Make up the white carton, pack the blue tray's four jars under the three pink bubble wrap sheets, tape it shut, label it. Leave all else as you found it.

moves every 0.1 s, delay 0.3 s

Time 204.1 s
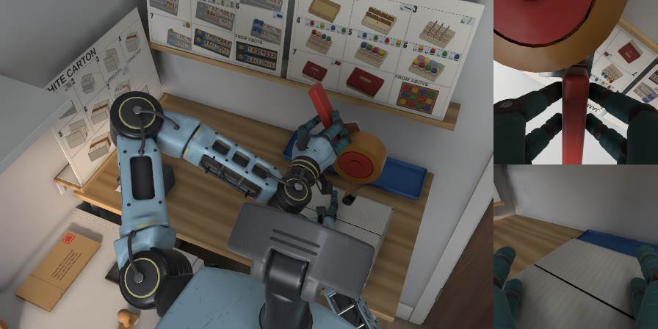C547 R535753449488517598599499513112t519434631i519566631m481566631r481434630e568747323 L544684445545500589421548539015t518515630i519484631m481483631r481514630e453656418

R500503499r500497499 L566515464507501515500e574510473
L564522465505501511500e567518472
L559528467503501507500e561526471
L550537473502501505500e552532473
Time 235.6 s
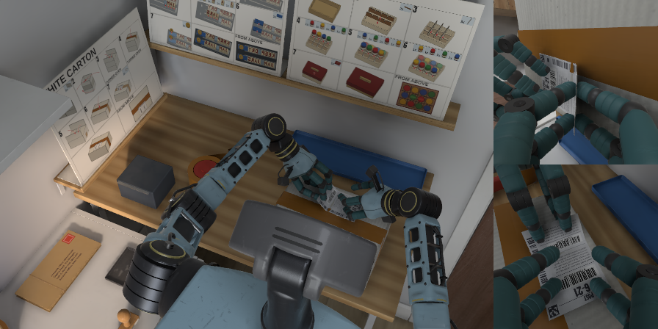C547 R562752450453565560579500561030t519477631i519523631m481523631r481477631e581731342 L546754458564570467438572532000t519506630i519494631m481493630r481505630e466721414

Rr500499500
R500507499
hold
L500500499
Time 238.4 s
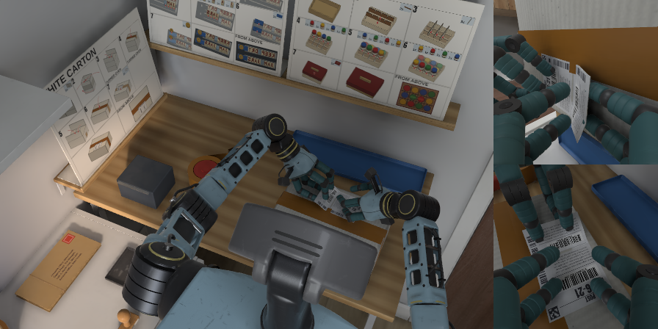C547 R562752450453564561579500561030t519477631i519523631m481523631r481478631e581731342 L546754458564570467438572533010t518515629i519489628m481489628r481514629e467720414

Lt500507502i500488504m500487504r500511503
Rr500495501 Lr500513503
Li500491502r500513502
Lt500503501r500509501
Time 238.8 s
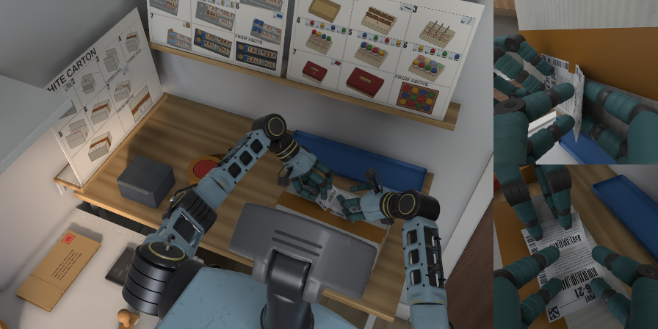C547 R562752450453564561579500561030t519477631i519523631m481523631r481478631e581731342 L546753458564570467438572532009t518515629i519490628m481491628r481511629e466720414

Rr500494501 Lt500503501
Lr500508501
hold
Lr500508502
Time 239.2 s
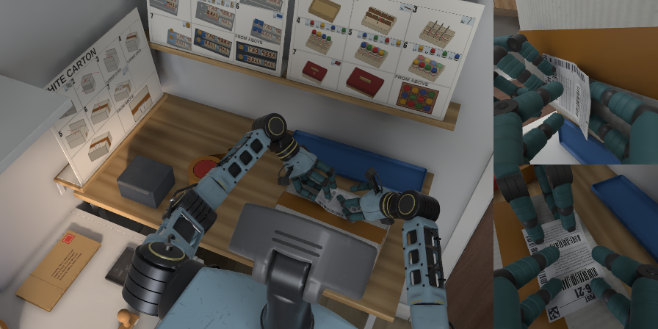C547 R562752450453564561579499561030t519477631i519523631m481523631r481478631e581731342 L546753458564569467439572533023t518519630i519480631m481480631r481519631e466720414

Rr500494502 L499502500t501503501
L497501500r500508502
Rm500502501 L494500501
L490499503t500503501
Rr500493502 L483498507
L475496512500499501500r500508501
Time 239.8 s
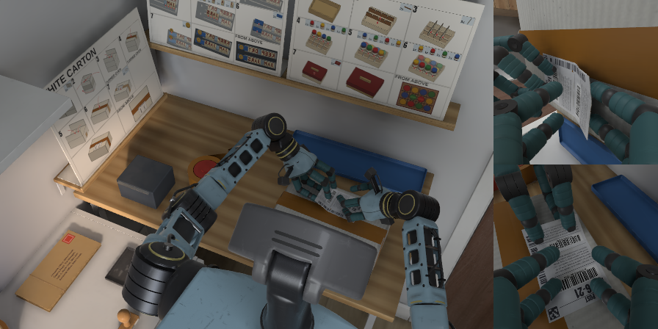C547 R562752450453564561579499561030t519477631i519523631m481523631r481478631e581731342 L546753458564569467439572533024t519520631i519480631m481480631r481520631e466720414

Rr500495501 L470496516
Rr500498501 L468496517
L475500513t500499500r500503500
Rr500498501 L480504510t500498499r500500499
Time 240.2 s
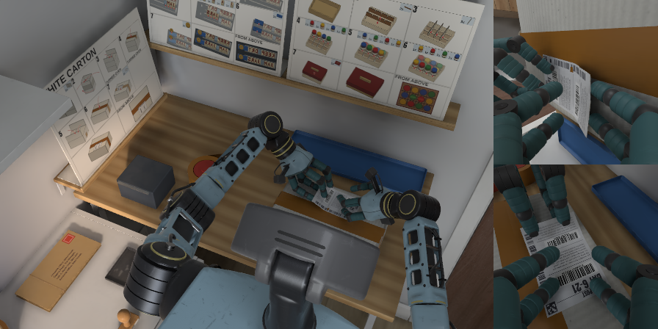C547 R562752450453563561579500561030t519477631i519523631m481523631r481474632e581731342 L542752459564569466439572533026t519522632i519480631m481480631r481522632e464720414

L486505508r500499499
Rr500499500 L490505506r500499500
L494504503r500500501
Lr500501501
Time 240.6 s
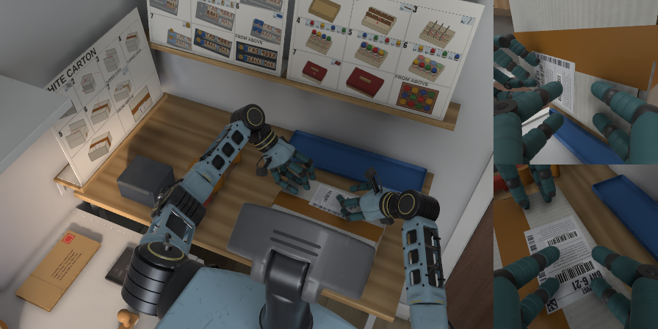C547 R562752450453564561579500561030t519477631i519523631m481524631r481475632e581731342 L532752465564570467438572532026t519522632i519480631m481480631r481525632e461718416

Rr500501500
hold
hold
R500506499r500502500 L500501499t499502501r500504501
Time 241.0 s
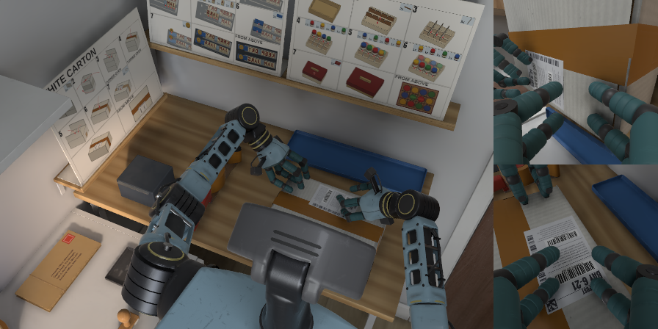C547 R562752450453564561579500561030t519477631i519523631m481523631r481474631e581731342 L529753466564570467438572532024t519520631i519480631m481480631r481520631e460717416

R498505500499499500500m500501500 L499501498500499500500
R493504502500498500500r500503500 L498501497r500505501
R487503505500497500500 L498502497500498500500
R481502508m500499501 Lt500503501
R477502510
R475502511 Lt501503501
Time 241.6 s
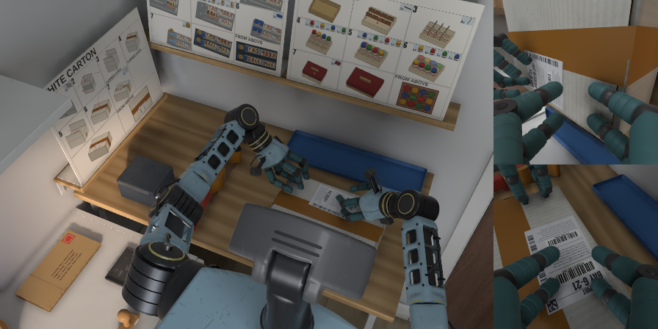C547 R561752450453564561579500561030t519477631i519523631m481524631r481476631e580731342 L529753466564570468438572532024t518520631i519480631m481480631r481520631e459718416

R475502511 Lt501504501r500505501
R476502511m500499500
R476502511 Lr500506502
R479502509m500498500r500498501
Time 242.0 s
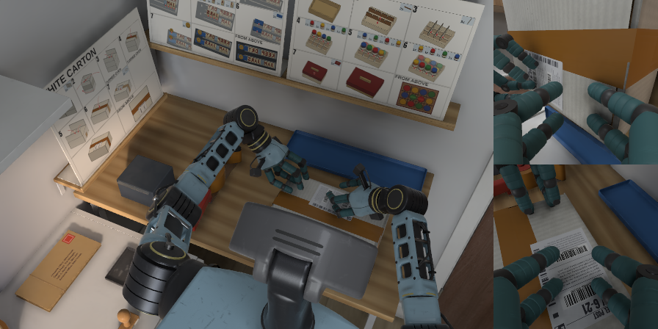C547 R554752454452564560578500563030t519477631i519523631m481524631r481478631e577729345 L529753466564570469438572531023t518519631i519480631m481480631r481520631e458719415

R483502506 Lt501505501
R490502503
Rr500497501
R498502500r500496501 Lt500505501
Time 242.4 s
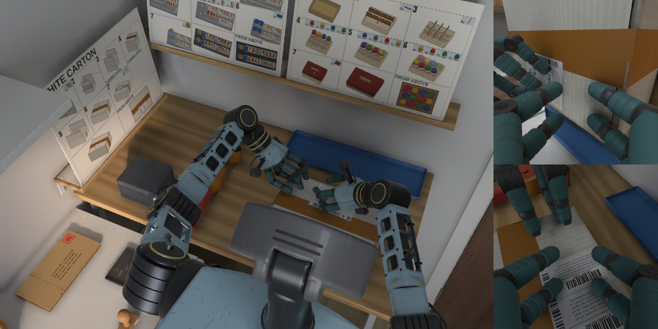C547 R547752458452564560578500563030t519477631i519523631m481524631r481479631e573726349 L529753466564570469438572531024t519519631i519480631m481480631r481520631e458719415

hold
Lt500505501r500507501
Rr500496500
hold
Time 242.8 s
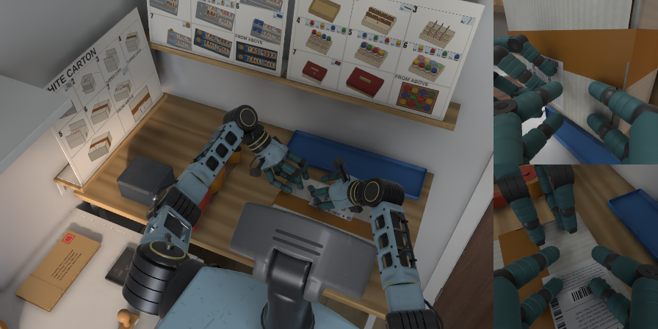C547 R544752459452564560578500563030t519477631i519523631m481523631r481478631e572725350 L529753466565570469438572531024t519520631i519480631m481480631r481520631e458719415

Rt500494500i500505500m500506500r500490500 L499501499t500511501i500494500m500495500r500512501
R501497498t500482500i500517499m500520499r500476499 L498497499t500526499i500482500m500483500r500527499
R504489497t500481500i500519500m500526499r500472498 L496491500t500535498i500478500m500478500r500536498
R509477494m500524498 L492482501t499535497r500536496
R515467489m500509500r500495500 L487475502499499501500t499530496r500532496
R524463479m500499500r500504501 L480469500499497500500t500522496r500524495
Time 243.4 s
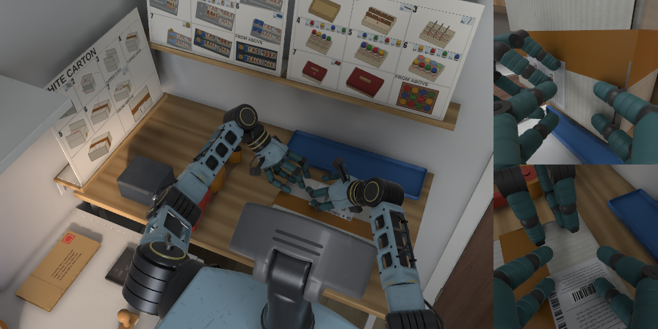C547 R545751458452564560578500563056t519463631i519535631m481537631r481459631e572726349 L529751466565570469438572531049t519532631i519467631m481467632r481532631e457718415

R532461467m500496501 L474463495500494500500t500494501r500496501
R542461455500500500500r500504501 L467463489500492500500t500485504r500485503
R548463447 L463464486500491500500t500484504r500483504
R551465444 L461466486500491500500r500489502
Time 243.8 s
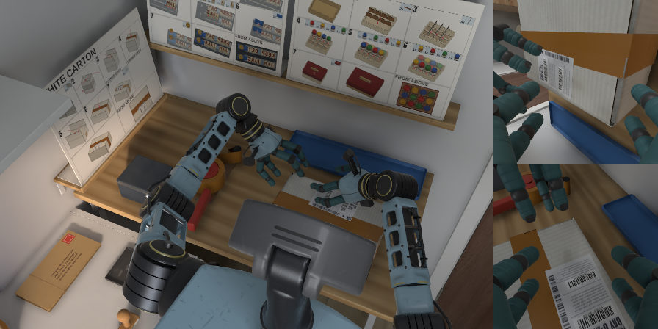C547 R550742455452564560578500563069t519457631i519542631m481545631r481454631e575727348 L524743467565570470437572529087t518561627i519457631m481457631r481561627e454717416

R551467444 L460467487500490500500t500496500
R550468446 L461468487499490500500
R547470449 L463470488499491499500e464490487
R538476458 L470475489499493499500
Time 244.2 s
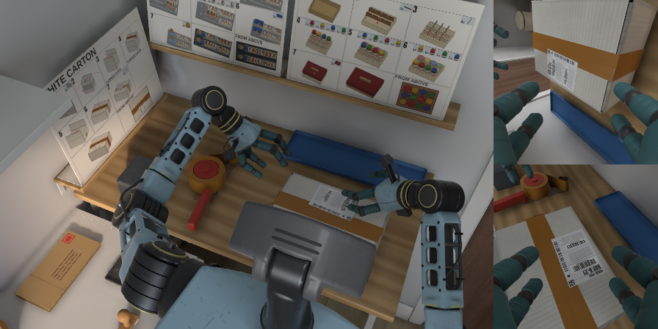C547 R566729437453564561578499562069t519457631i519543631m481543631r481457631e585732339 L511731463568570478433571523071t518544631i519457631m481457631r481545631e441718412

R528482469 L479482492
R516490482 L488490495499498500500
R508495492
hold
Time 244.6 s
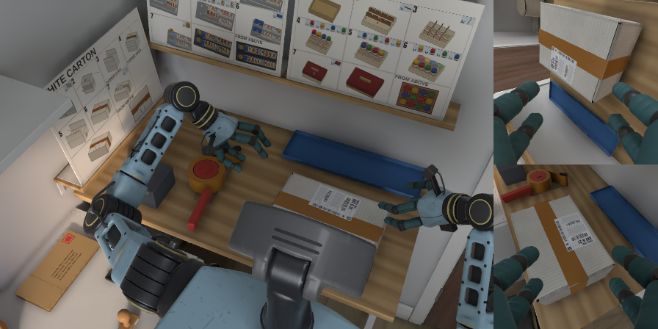C547 R582718420452564560578499562069t519457631i519543631m481543631r481457631e595733330 L498720460570570486432572514070t518543631i519457631m481457631r481543631e426714407

L500499498500500500500
hold
hold
L501499498
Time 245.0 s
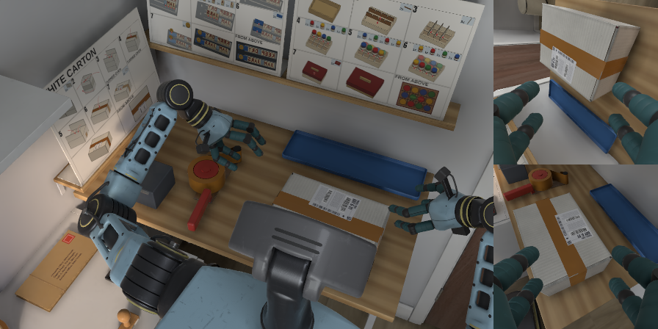C547 R584717418452564560578500563069t519457631i519543631m481543631r481457631e597733330 L497719460570570486432572513070t518543631i519457631m481457631r481543631e425714406

hold
hold
hold
hold
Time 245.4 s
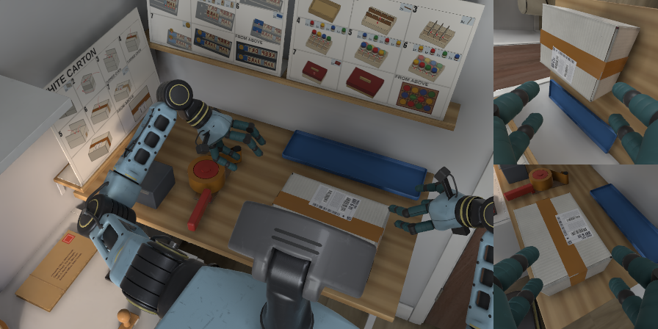C547 R584717418452564560578500563069t519457631i519543631m481543631r481457631e597733330 L497719459570570486432572514070t518543631i519457631m481457631r481543631e425714406

hold
hold
hold
hold
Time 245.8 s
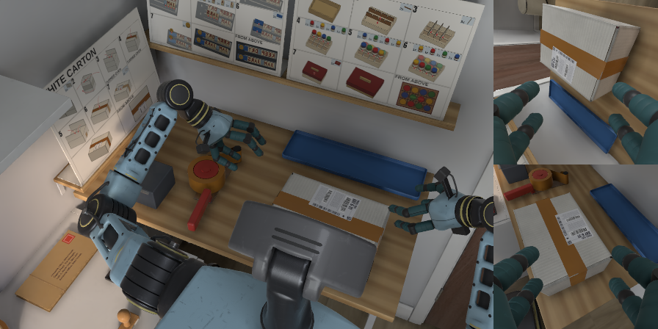C547 R584717418452564560578500563069t519457631i519543631m481543631r481457631e597733330 L497719459570570486432572514070t518543631i519457631m481457631r481543631e425714406

hold
hold
hold
hold
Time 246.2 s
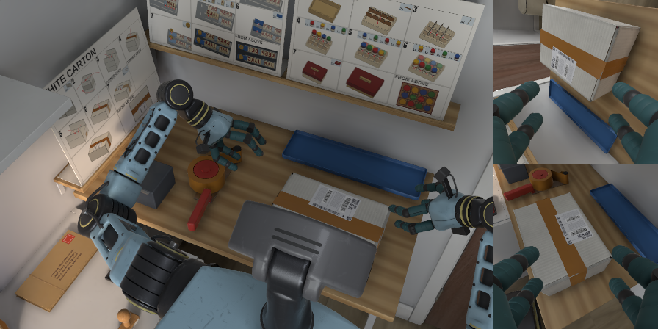C547 R584717418452564560578500563069t519457631i519543631m481543631r481457631e597733330 L497719459570570486432572514070t518543631i519457631m481457631r481543631e425714406

done
